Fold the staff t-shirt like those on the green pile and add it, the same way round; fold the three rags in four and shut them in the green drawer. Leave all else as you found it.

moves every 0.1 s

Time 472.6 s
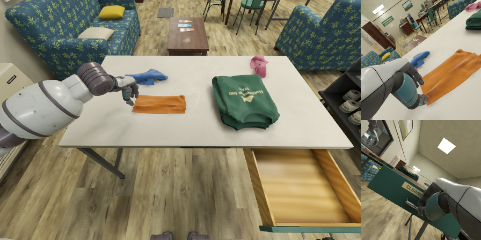C555 R630681230499572569498431572000t522559649i530570654m505573656e666564216 L435635376501600503487503401030t521468653i530417654m506417654e348592269 E500555

R500504505500500501500t502507497i499486495m501490496
R500504503
Rt501504499i498491497m500494498
Rt501499501i500493498m500496499
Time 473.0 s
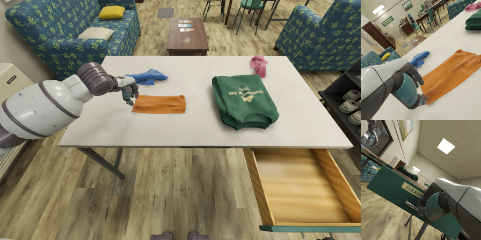C555 R630681231498571570498430571000t521557650i529570654m506570654e666564217 L435635376501600503487503401030t521468653i530417654m506417654e348593269 E500555

Rt501495502i500496499m500498500
Rt501495502i500497499 Lt500501500i500499500m500499500
R500498496498500500500t501494501i500499499m500499499 Lt500504500i500495500m500496500
R500488488t500490502i500503500m500503500 Lt500508500i500492500m500492500
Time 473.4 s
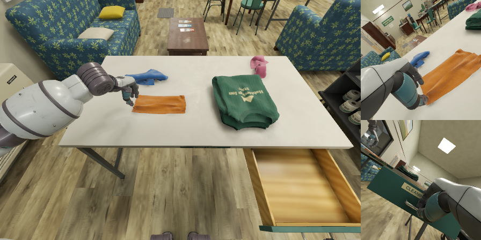C555 R630680230498572569498431572000t522551652i530569654m506570654e666563216 L435635376500600503487503401035t521470653i530414654m506414654e348592269 E500555

R499472490501500500500t500487502i500508501m500507500
R498456498504501500500t500488502i500509501m500509501 Lt500504500
R496449508506502501500m500506500
R495450515507503501500t500496500
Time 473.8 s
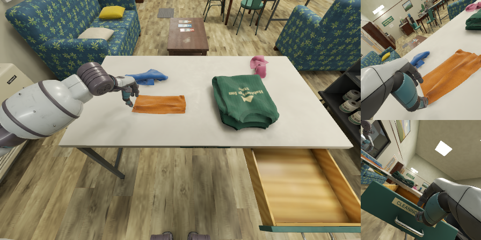C555 R629661230500569573500427569019t522539654i530578655m506578654e668550215 L435635376500600503487503401046t521475653i530409654m506409654e348592269 E500555

R493463529505503500500
R492481544502503500500
R491493553500503501500
R491497555500503501500
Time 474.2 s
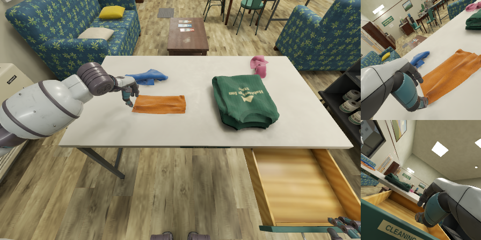C555 R625654249503567574503426567020t521537653i530578655m506578654e668538215 L435635376500600503487503401046t521475653i530409654m506409654e348593269 E500555

R490498555500503500500
R489498555499503500500
R488496554498502500500e500491497
R487495554496501500500
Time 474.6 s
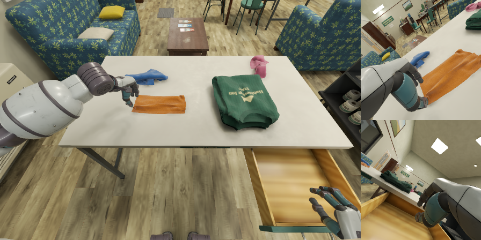C555 R621652272506569572506427569020t521537653i530578655m506578654e668535215 L435635376500600503487503401046t521475653i530409654m506409654e348592269 E500555

R484492553494500500500
R481490552493500501500
R478489551492499501500
R476488550492499501500
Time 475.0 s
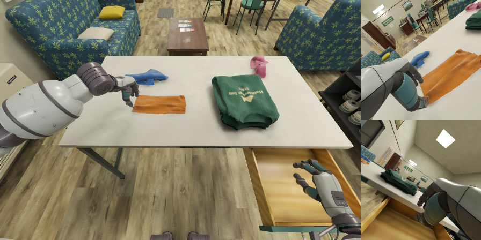C555 R613649294506576564506435576020t521537653i530578655m506578654e668531214 L435635376500600503487503401046t521475653i530409654m506409654e348592269 E500555

R474486548492499501500
R472486547492499501500
R471485547491499501500t500497500i500504500m500504500 L500500500500502500500
R470484546490499501500t500493500i500507500m500507500 L500500500500505500500
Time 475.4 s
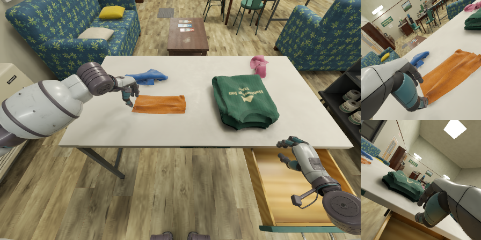C555 R601643314504584554506446584023t521536653i530580655m506580654e668533216 L435635376500600503485503401046t521475653i530409654m506409654e348592269 E500555

R468481544489498500500t500490500i500510500m500510500 L500499500499507500500
R465480541489498500500t500490500i500510500m500510500 L501499500499508500500
R464479539489498501500 L501499500499508500500
R463479538489498501500m500503500 L501499499499508500500
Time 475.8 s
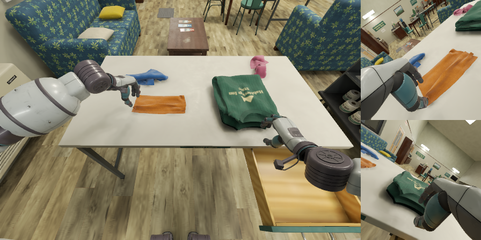C555 R586635330502592539504461592045t521526653i530591655m506591654e668541223 L436634376500600502473502404046t521475653i530409654m506409654e347590269 E500555

R463480538489498501500 L501498499499508500500
R462483536489498501500e492537542 L501499499499508500500
R472488525492498500500 L500499500500505500500
R487494510 L500499501500502500500
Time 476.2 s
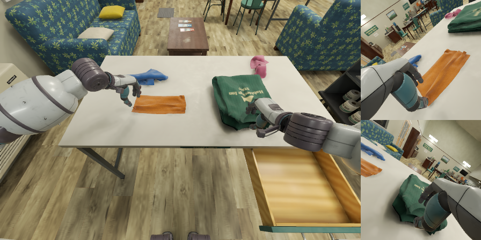C555 R572628342501597526502474597046t521525653i530591655m506591654e666555237 L436634375500600501464501407046t521475653i530409654m506409654e346589269 E500555

R498500500
hold
hold
hold
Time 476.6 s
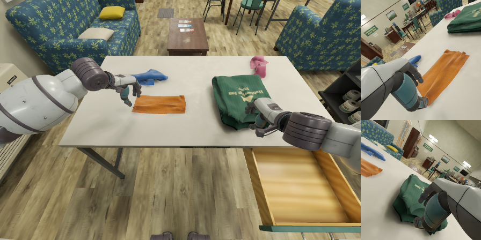C555 R572629343501597526502474596046t521525653i530591655m506591654e665556239 L436634376500600501464501407046t521475653i530409654m506409654e346589270 E500555

hold
R499501501 L499502500
hold
hold
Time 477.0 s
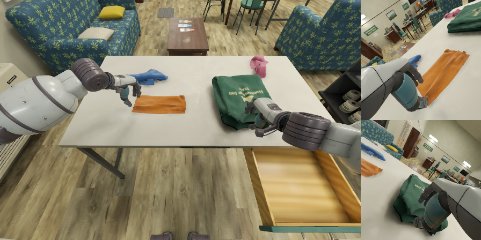C555 R572629343501597526502474596046t521525653i530591655m506591654e665556239 L436634376500600501464501407046t521475653i530409654m506409654e346589269 E500555

hold
R483497515495500501500 L501499501500504500500
R465494529490498501500 L502499500499508500500
R455495536490492499500e478530558 L502500501499512500500
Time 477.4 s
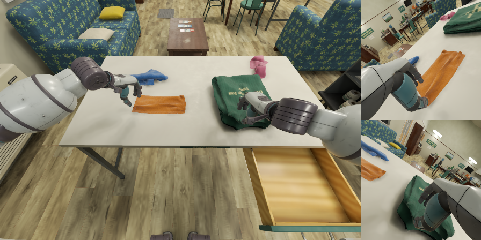C555 R562627350499598517499483598046t521525653i530591655m506591654e662563249 L436634376500600500457500410046t521475653i530409654m506409654e346588270 E500555

R455498534493486498500 L503501501500515500500
R454499531495483499500 L505500500500517500500
R454499528496483499500 L508499498500518499500
R453500528496483499500 L509499499500518499500
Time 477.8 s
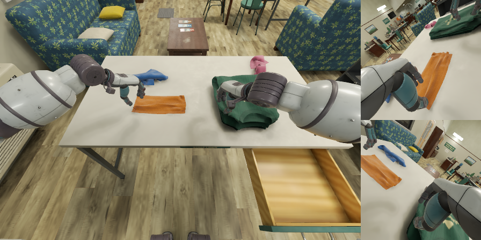C555 R543627363499600509475491596046t521525653i530591655m506591654e652572270 L439634375500600500435500424046t521475653i530409654m506409654e346587272 E500555

R452501528496482499500e472509545 L510500500500517500500
R453501527496482499500e470505544 L511500501499517500500
R454500526496483500500e469504542 L511499500499518499500
R455500524496483500500e468503540 L512500499500518499500
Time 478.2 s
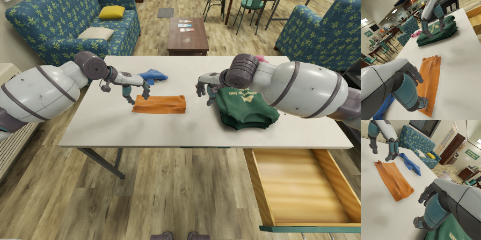C555 R522627373499600502450498587046t521525653i530591655m506591654e639575289 L444634375500600500418500443046t521475653i530409654m506409654e349587276 E500555

R457500523497482500500 L512500499500517500500
R460499522498482500500 L511499500500516500500e509499513
R464501521499482500500 L511500500500514500500
R466502521500482501500 L511500500500512499500
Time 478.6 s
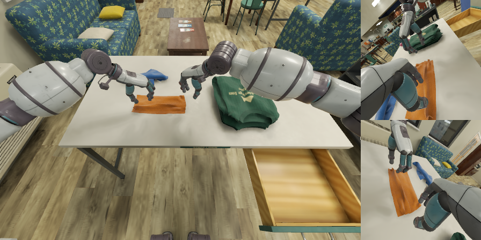C555 R505628383500600499428501570046t521525653i530591655m506591654e624575304 L449634375500600501407500463046t521475653i530409654m506409654e352587281 E500555

R467504520500482501500 L511502500499511499500
R468505520500482501500 L511501500500511500500
R470506519500482501500 L511501501500511500500
R471508518501482501500 L512503501500511499500
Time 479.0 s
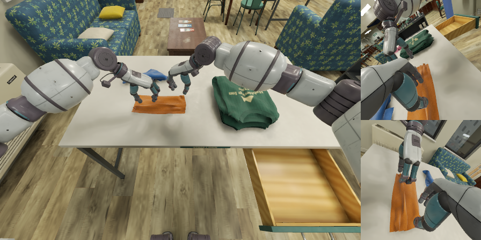C555 R492630391499600498412500548046t521525653i530591655m506591654e611577314 L454634375501600500402501479046t521475653i530409654m506409654e357589286 E500555

R471509517501482501500 L512503501500510499500
R471511515501482501500 L512503500500511500500
R472512514501482501500 L512503501500511500500
R474514511500482501500 L514505501500511499500
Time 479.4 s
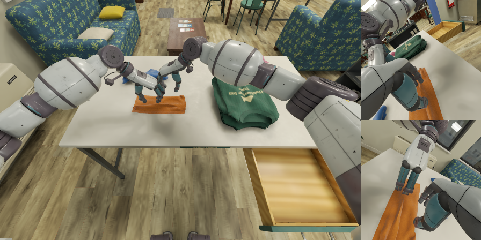C555 R479635397498600498403499522046t521525653i530591655m506591654e595580322 L459636376502600500400502496046t521475653i530409654m506409654e362591291 E500555

R474516508500483501500e463506512 L514506501500510499500
R476520505501487501500e468507509 L514510501500507500500
R480524503501492500500 L512514501500504500500
R486524500 L510515500500502500500
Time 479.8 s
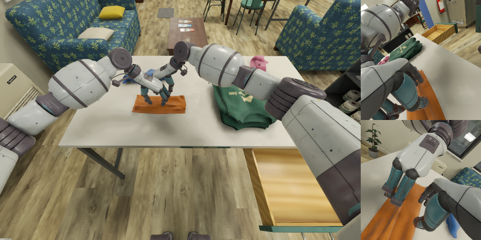C555 R470644399498600498400498506046t521525653i530591655m506591654e580583326 L465641376502600500400502505046t521475653i530409654m506409654e368594295 E500555

R491518500 L506512500
R496509500 L503507500
L501503500
R500500500
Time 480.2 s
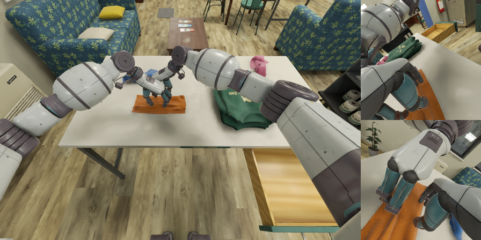C555 R468647399498600498400498506046t521525653i530591655m506591654e577586325 L466643376502600500400502505046t521475653i530409654m506409654e369596295 E500555

hold
hold
hold
R500499500
L500499499
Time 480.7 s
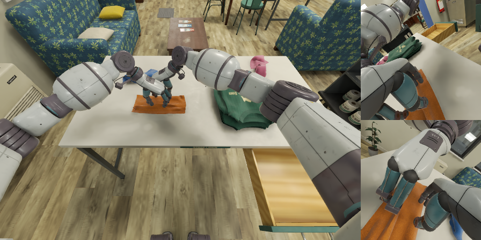C555 R468647399498600499400498506046t521525653i530591655m506591654e577586325 L466643376502600500400502505046t521475653i530409654m506409654e369596295 E500555

R500499499
hold
hold
hold
R499502500 L501504500
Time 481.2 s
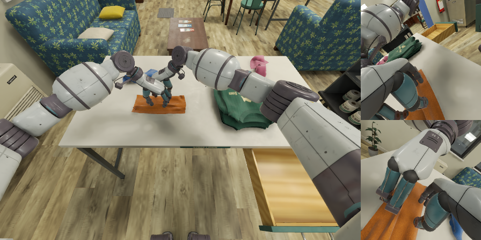C555 R468647399498600499400498506046t521525653i530591655m506591654e578586325 L466643376502600500400502505046t521475653i530409654m506409654e369596295 E500555

R499503499 L501507500
R500505498501500500500 L500511500
R500506498 L500513500
R500507498 L500513499
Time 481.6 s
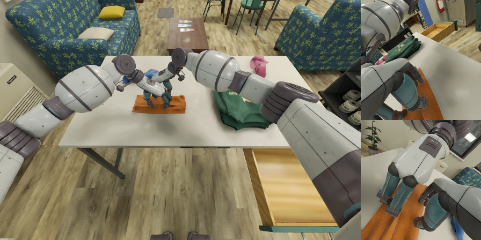C555 R468649399498600499400498506046t521525653i530591655m506591654e578587325 L466648376502600500400502505046t521475653i530409654m506409654e370597294 E500555

R500506498 L500511499e500501500
R500505499501499500500 L500508500
R500503499 L500506500
R500501500 L500503500500501500500
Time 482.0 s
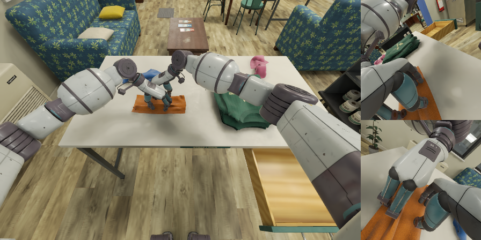C555 R468651398498600500400498505046t521525653i530591655m506591654e578588324 L466651376502600500400502505046t521475653i530409654m506409654e370598294 E500555

hold
hold
hold
R500501500 L500501500
R500502500 L500502500
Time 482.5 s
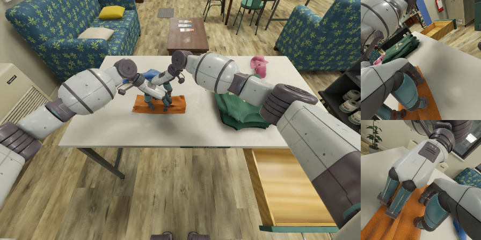C555 R468651398498600500400498505046t521525653i530591655m506591654e578588324 L466652376502600500400502506046t521475653i530409654m506409654e370598294 E500555

R500504500 L500504500
R499504500 L500504500
R500504500 L500504500
R500505500 L500504500
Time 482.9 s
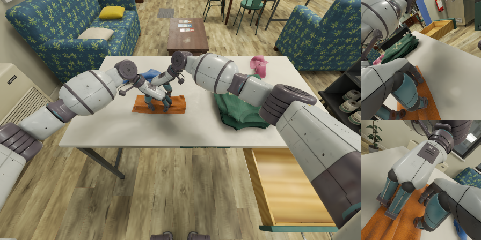C555 R468652398498600500400498505046t521525653i530591655m506591654e577589325 L466653376502600500400502506046t521475653i530409654m506409654e371599294 E500555

L500505500
R500504500 L500506500
L500505500
hold
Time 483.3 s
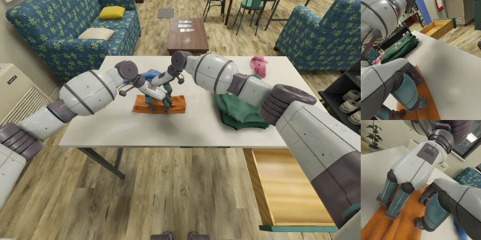C555 R468652398498600500400498505046t521525653i530591655m506591654e577589325 L466653376502600500400502506046t521475653i530409654m506409654e371599295 E500555

Rt500505500i500496500m500497500 L500504501t501496500i500502500m500503500
R500505500t500506500i500494500m500495500 Lt501494500i500504500m500505500
Ri500494500
R499504500t500506500i500494500m500495500 Li500504500m500505500
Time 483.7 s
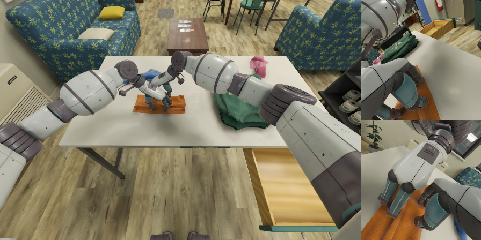C555 R468652398499600500400499505037t521528653i530586655m506587654e577588325 L466653376501600500400501506038t521472653i530413654m506413654e371599295 E500555

Ri500494500m500495500 Lt500496500i500504500m500505500
Rt501505500i500494500 Lt500496500m500505500
Rt501505500i500493500m500495500 Lt500496500i500504500m500505500
Rt501505500i500493500m500495501 Lt500495500i500503500m500505500
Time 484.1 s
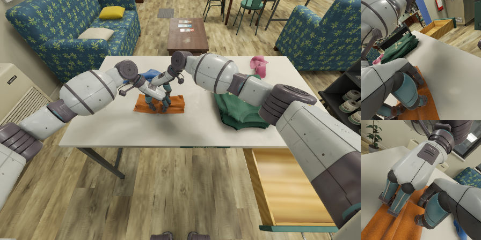C555 R467652398499600500400499505028t521532653i530580655m506582654e577588325 L466653376501600500400501506032t521469653i530416654m506418655e371599295 E500555

Rt501505500i500493500 Li500504500m500505500
Rt500506500i500493500m500495500 Lt501495500i500504500m500505500
R500505500t500506499i500493499m500494499 L500505500t501495500m500505500
Rt500506499i500493499m500494499 Lt501495500i500504500m500505500
